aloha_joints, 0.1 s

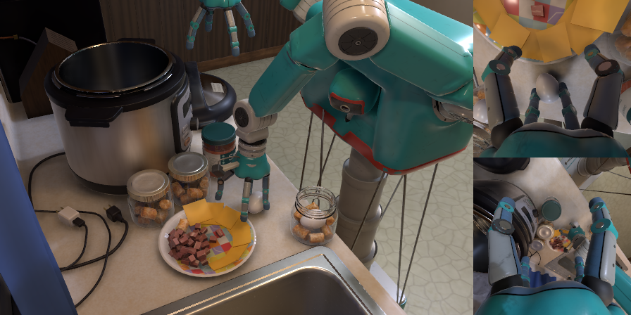R joints 121 50 -78 94 126 -99 -18, 387 -108 342, 0 0 -100, 0 100 0, 126, tips 0 -73 123, 72 0 123, 0 72 123, -72 0 123. L joints 128 20 -132 105 -58 36 44, 415 81 37, 11 8 -99, 83 -55 5, 96, tips 0 65 123, 63 0 123, 0 -44 132, -24 0 132. Torso joints 481. Camera 757 758 739, -34 -72 -61, -90 43 -1
[2.231, 0.353, -2.312, 1.825, -1.014, 0.621, 0.776, 0.76, 0.000, 0.065, 0.123, 0.063, 0.000, 0.123, 0.000, -0.044, 0.132, -0.024, 0.000, 0.132, 2.115, 0.878, -1.358, 1.636, 2.195, -1.724, -0.310, 1.00, 0.000, -0.073, 0.123, 0.072, 0.000, 0.123, 0.000, 0.072, 0.123, -0.072, 0.000, 0.123, 0.481]

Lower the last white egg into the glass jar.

[2.268, 0.404, -2.280, 1.840, -0.984, 0.676, 0.741, 0.64, 0.000, 0.066, 0.123, 0.063, 0.000, 0.123, 0.000, -0.036, 0.133, -0.019, 0.000, 0.131, 2.116, 0.878, -1.358, 1.636, 2.195, -1.724, -0.309, 1.00, 0.000, -0.073, 0.123, 0.072, 0.000, 0.123, 0.000, 0.072, 0.123, -0.072, 0.000, 0.123, 0.481]
